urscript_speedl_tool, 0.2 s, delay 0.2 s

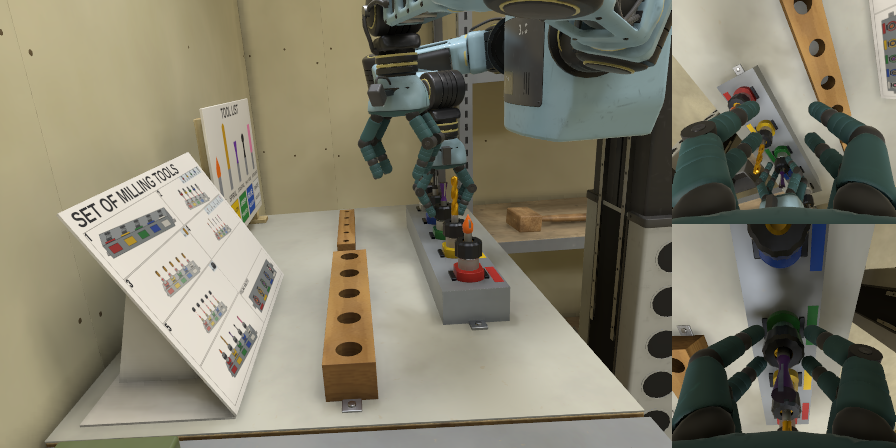R 189 260 904, 1 100 -1, 100 -1 -6, 37, tips 19 -26 131, 19 27 131, -19 27 131, -19 -27 131. L 87 140 719, 0 100 0, -88 0 47, 46, tips 18 31 131, 19 -31 131, -19 -31 130, -19 31 131. Base. Camera 376, -3 29 96, 100 9 0

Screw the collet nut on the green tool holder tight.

speedl(in_tool([0.001, 0.001, -0.002, -0.01, -0.02, -2.19]), a=5) # right
rq_move(172) # right
set_thumb([0.000, 0.000, 0.000]) # right
set_index([0.000, 0.000, 0.000]) # right
set_middle([0.000, 0.000, 0.000]) # right
set_ring([0.000, 0.000, 0.000]) # right
speedl(in_tool([0.000, 0.000, 0.000, 0.00, 0.00, 0.00]), a=5) # left
rq_move(150) # left
set_thumb([0.000, 0.000, 0.000]) # left
set_index([0.000, 0.000, 0.000]) # left
set_middle([0.000, 0.000, 0.000]) # left
set_ring([0.000, 0.000, 0.000]) # left
set_base([0.000, 0.000, 0.00])
